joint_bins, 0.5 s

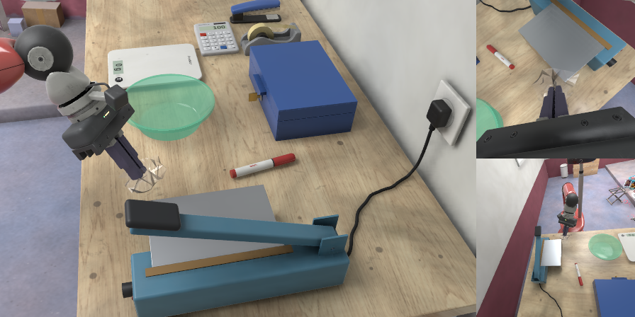R joints -5 11 0 70 -19 74 -145, 604 -23 894, 45 -28 -85, -49 -87 2, 2. Torso joints 192. Camera 639 -589 1443, 17 70 -69, 98 -21 2

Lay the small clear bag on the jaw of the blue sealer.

128 157 111 93 102 143 182 1 128
